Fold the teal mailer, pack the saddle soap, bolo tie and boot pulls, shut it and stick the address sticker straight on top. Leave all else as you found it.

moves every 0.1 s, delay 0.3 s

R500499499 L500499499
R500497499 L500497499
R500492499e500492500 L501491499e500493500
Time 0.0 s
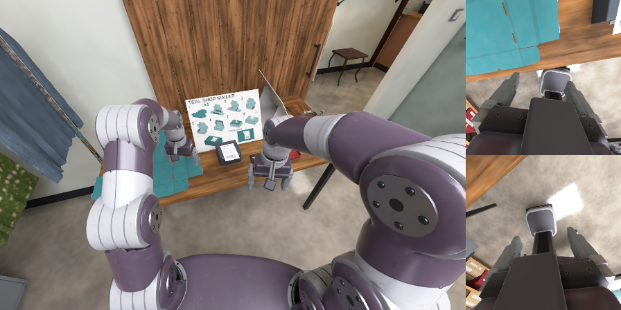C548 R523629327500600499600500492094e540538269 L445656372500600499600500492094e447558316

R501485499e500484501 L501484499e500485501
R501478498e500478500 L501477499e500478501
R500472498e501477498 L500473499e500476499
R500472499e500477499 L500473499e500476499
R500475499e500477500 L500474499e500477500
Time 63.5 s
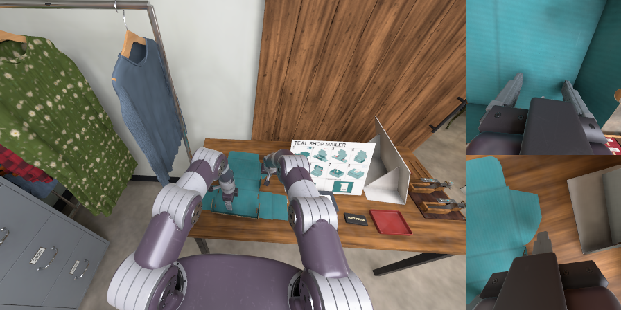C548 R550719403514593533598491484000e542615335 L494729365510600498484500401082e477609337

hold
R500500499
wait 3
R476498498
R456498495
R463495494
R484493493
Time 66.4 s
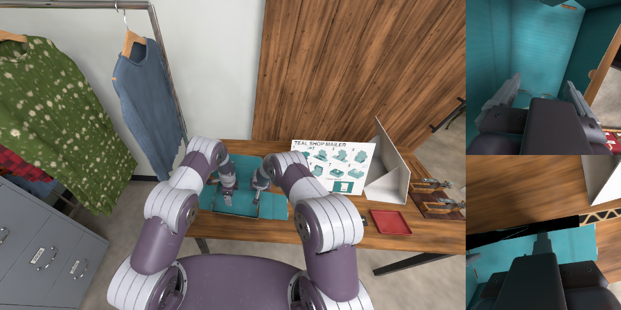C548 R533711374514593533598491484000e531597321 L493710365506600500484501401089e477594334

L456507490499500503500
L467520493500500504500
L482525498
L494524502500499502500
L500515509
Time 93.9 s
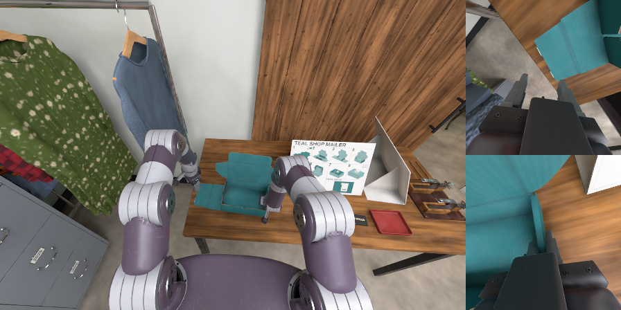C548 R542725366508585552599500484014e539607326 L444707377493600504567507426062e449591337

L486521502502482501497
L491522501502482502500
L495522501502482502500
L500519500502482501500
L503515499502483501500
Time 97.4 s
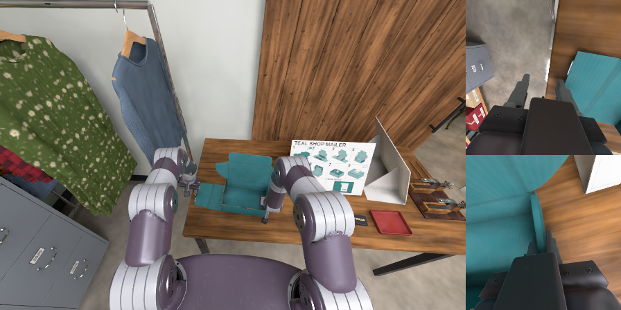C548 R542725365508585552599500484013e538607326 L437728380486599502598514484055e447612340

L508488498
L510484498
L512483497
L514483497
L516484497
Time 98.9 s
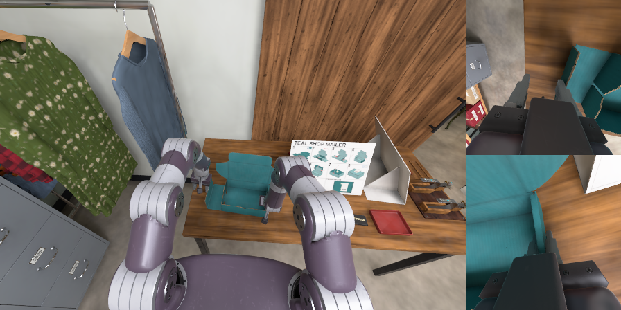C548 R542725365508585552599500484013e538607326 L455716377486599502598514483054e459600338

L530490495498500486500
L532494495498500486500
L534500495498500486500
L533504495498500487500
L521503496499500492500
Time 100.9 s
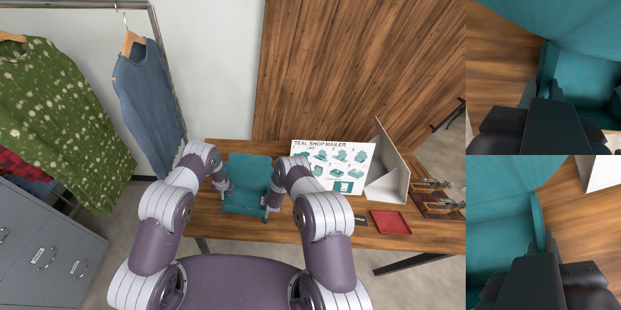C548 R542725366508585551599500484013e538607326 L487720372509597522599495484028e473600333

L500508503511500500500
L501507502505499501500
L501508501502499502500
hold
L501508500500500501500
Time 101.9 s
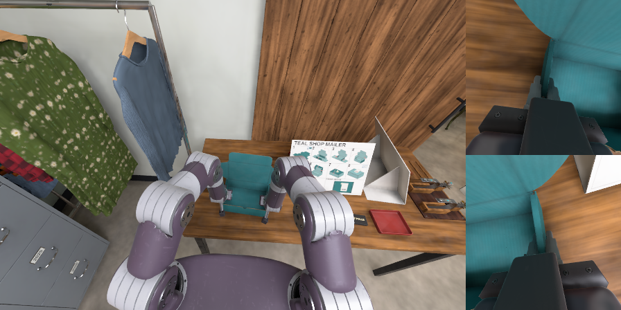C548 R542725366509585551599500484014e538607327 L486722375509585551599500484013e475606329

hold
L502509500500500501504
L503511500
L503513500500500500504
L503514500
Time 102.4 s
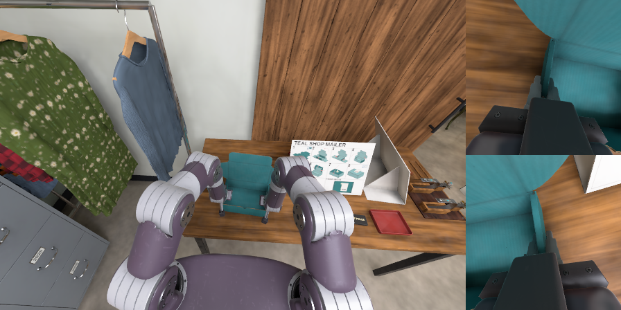C548 R542725366509585551599500484014e539607327 L486722375509585551599500484013e475606329

L503514499
L503513499
L502513499
L502513499500500501500
hold
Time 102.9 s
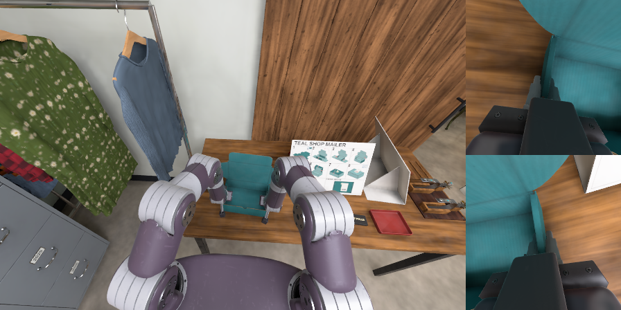C548 R542725366509585551599500484014e539607327 L486725375509585551599500484014e475608329

hold
L503512500
hold
hold
hold
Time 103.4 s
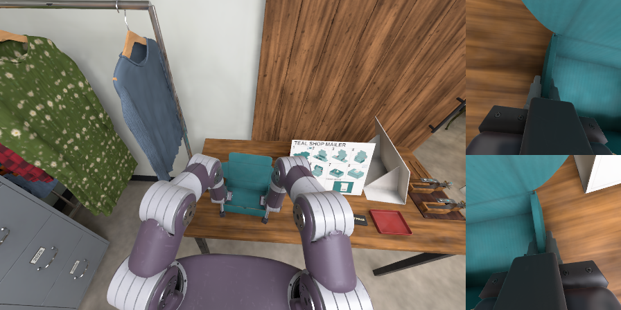C547 R542725366509585551599500484013e539607327 L486726375508586550599500484014e475609330

hold
hold
R500504499500499500509 L503511500502500500509
L504511500
L503510500502500500509
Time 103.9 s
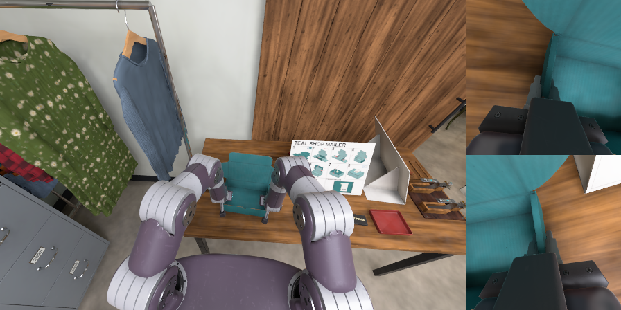C547 R542725366509585551599500484013e539607327 L486726375508587550599500484014e475609330

hold
hold
R500504499500500500540 L503509500503500500526
R500504499500500500540
R501503499501500500517
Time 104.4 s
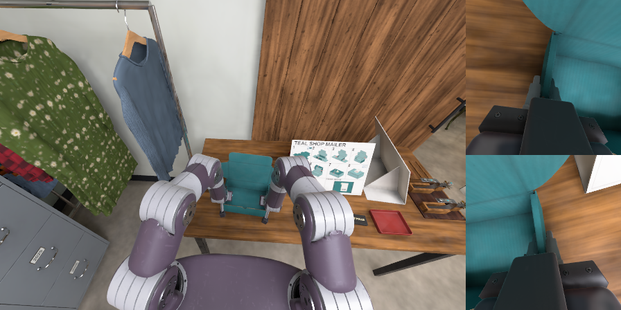C548 R542725366509585551599500484014e539607327 L486726375509587549599499483016e475609330

R501503499501500500500
hold
hold
hold
L501508501504498502500
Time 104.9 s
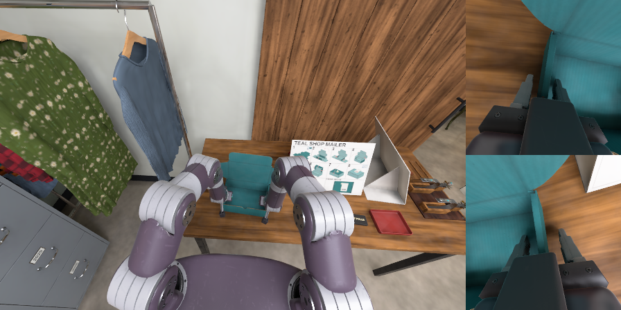C548 R542726366508586551599500485060e539607327 L486726375510587548598499482042e475609330

R501501499 L500508501504498504500
R501489499 L498508501504499507500
R501475499 L497508501505499510500
R501460500 L497507501505498509500
R502454500500500501497 L499506501
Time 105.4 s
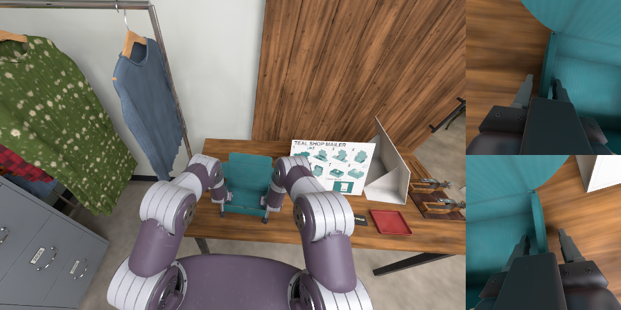C548 R542725366508586551599500485060e539607327 L486726375507587549598502482042e475609330

R507465502499499505500 L503500500502498496500
R514480503497499509500 L507493500501499490500
R519489503496499512497 L505493500502499492500
R521488503495499512500
R528483504495498511497
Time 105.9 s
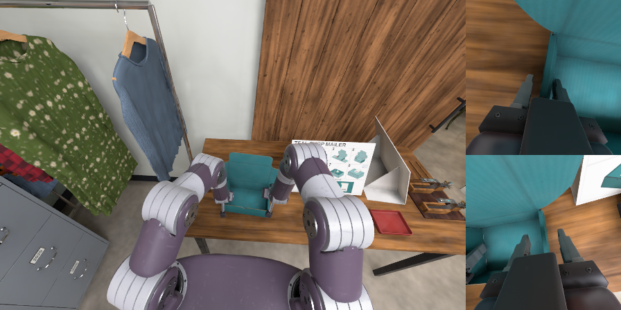C548 R544707366504586551599504485057e541590322 L486725374504587549598505483042e477608329

R536478508494498510500
R538479512494498511497
R535482516495497512500
R528486522495497513497
R519490534494497513500
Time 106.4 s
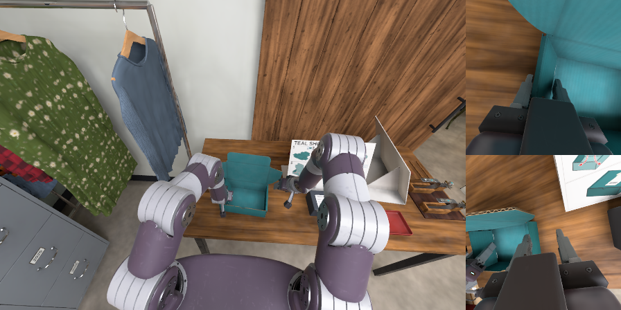C548 R558698369484589543596523487048e559582321 L486724374508586551599500484042e475607328

R505494537492497511497
R485498527490497509500
R469498514491497505497
R466499503493499497500
R473498497496500493497
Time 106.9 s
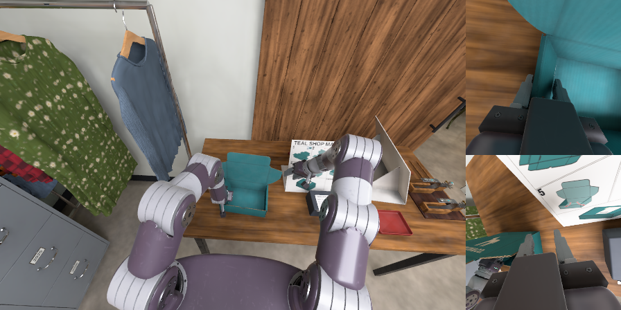C548 R568693383464587533590541488042e572587324 L486724374508586551599501484042e474607328

R485498497499500495500
R495499498500500498497
hold
R501500499500500500497
hold
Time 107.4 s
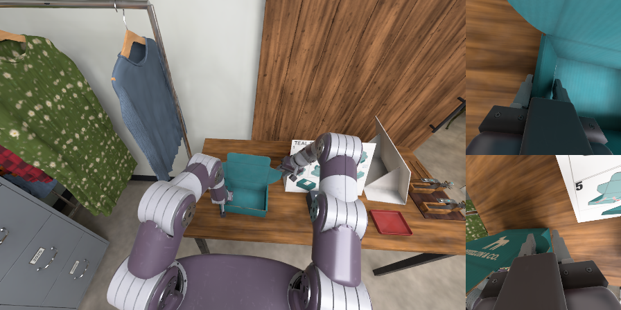C548 R556693386466591522591538485033e564588328 L486724374508586551599500484042e475607328

R499499499500500500497
hold
R499499499500500500497
hold
R500499499500500500497
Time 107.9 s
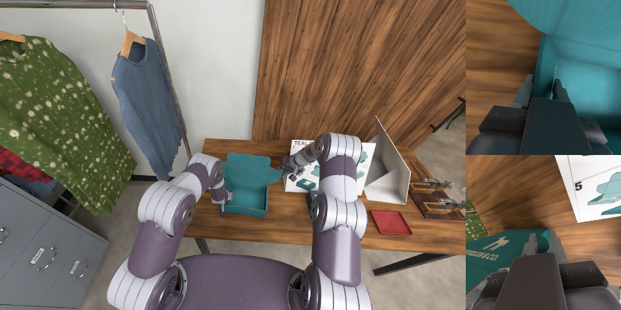C548 R555693386466591522591538485027e564588328 L486724374508586551599501484042e475607327

hold
R499499499501500500497
hold
R499499498500500500497
hold
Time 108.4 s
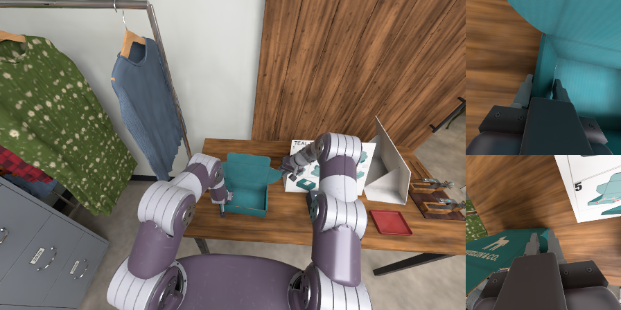C548 R555693386466591522591538485018e564588328 L486724374508586551599501484042e475607327

R500499499500500500497
hold
R499499499500500500497
hold
R499499499500500499497
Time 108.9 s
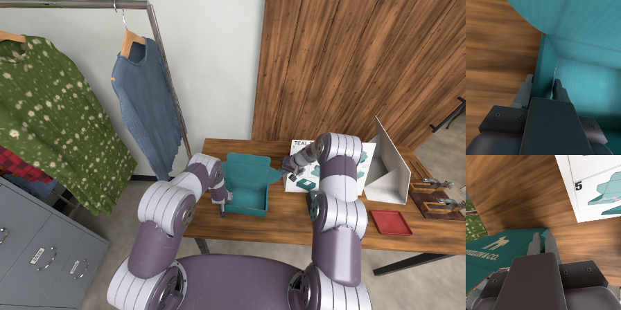C548 R555693386466591522591538485012e564588328 L486724374508586551599501484042e475607327

hold
L499499499500500500490
L495499500500500500490
L492499500500501500490
L493499500500501500490
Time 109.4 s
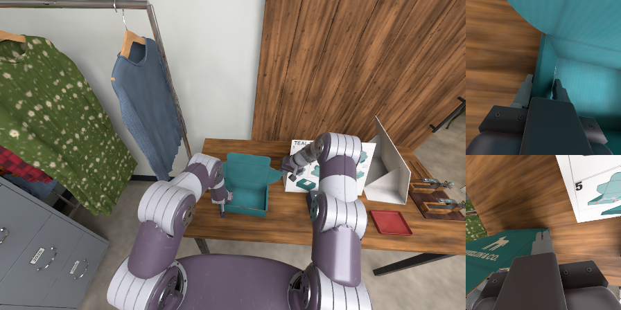C548 R555693386466592522592537485001e563588328 L486724374508586551599501484038e475607327

L496499500500500500490
L498499500500500500490
L500499499500500500493
L500499499500500500493
L500499499500500500493
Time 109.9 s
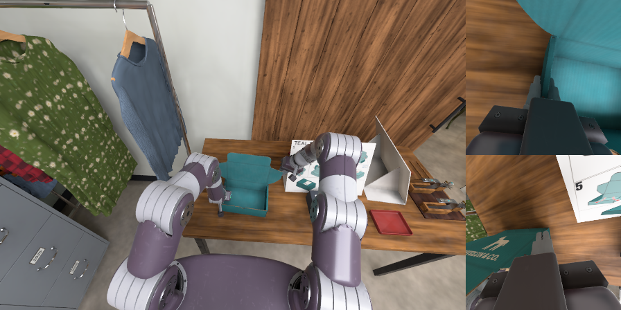C548 R555693386466592522592537485001e563588328 L484724374509586551599500483014e473607328

L499499499500500500494
L499499499500500500494
hold
hold
hold
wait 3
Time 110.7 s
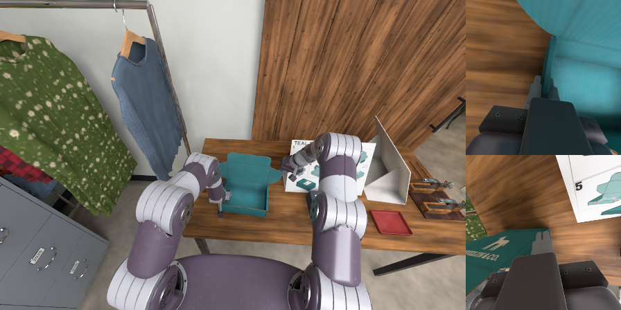C548 R555693386466592522592537485001e563588328 L484724374508586551598501483012e473607328

L499500499
L499502499
L499505499
L499509499
L499511499
L499513499
L499514498
L499514498
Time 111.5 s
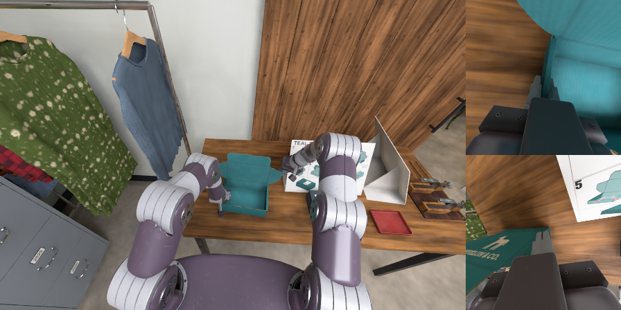C548 R555693386466592522592537485001e563588329 L484724376509586551599500483013e473608330

hold
hold
L499513498500500500508
hold
hold
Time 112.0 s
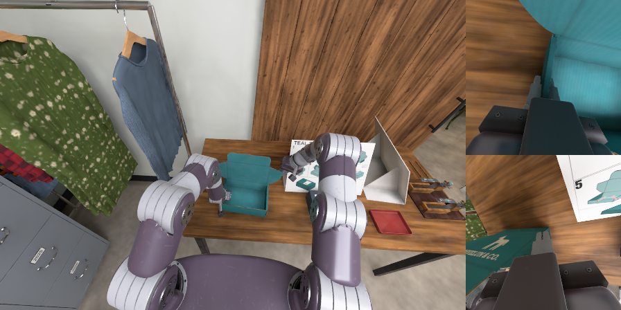C547 R555693387466592522592537485001e563589329 L484725376508586551599500483013e473609330

L499509499502501499508
hold
hold
L499508499502500500500
L499508499502500500528
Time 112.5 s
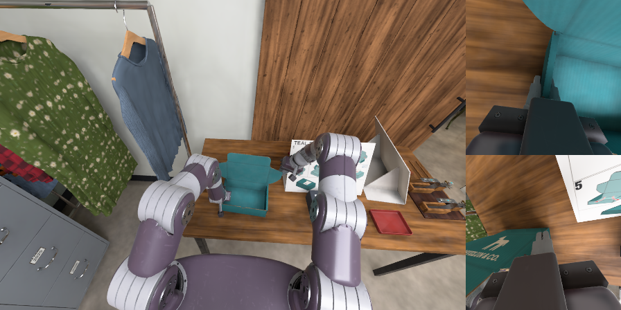C548 R555693386466592522592537485001e563588329 L484726375508587549599500483014e473609330

hold
L499508500
hold
hold
L498508500503500501500
L498507500503500502500
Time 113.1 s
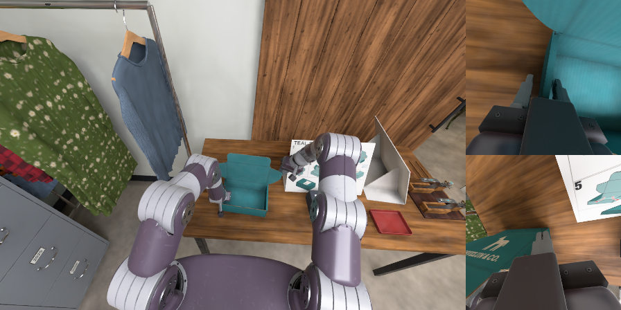C548 R555693386466592522592537485001e563588329 L484726375508587549599500483042e473609330

L496507500504500506500
L494507501504500509500
L495507500504500508500
L497505500
L502498500502500495500
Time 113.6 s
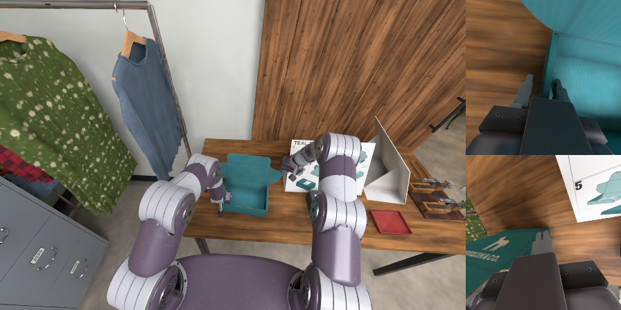C548 R555693386466592522592537485001e563588329 L483726375505587549598504483042e474609329

L505492499501500489500
L503491499501500491500
L501495498
hold
hold
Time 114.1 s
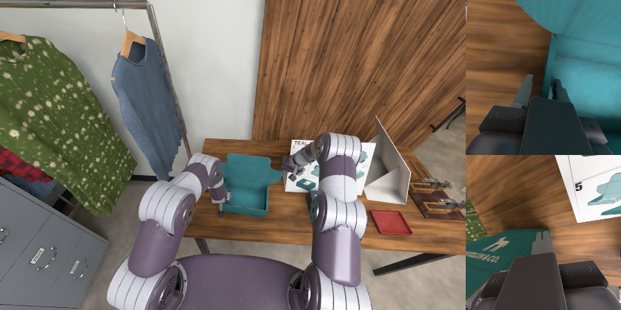C548 R555693386466592522592537485001e563588328 L483725374504587550598506483042e474607328

R497500485500500500495 L500501499501500500466
R494500471500501501500 L501503499
R490500467501501502500 L500505499
R487500472502501503500 L500507499
R481500478503501503500 L499508498
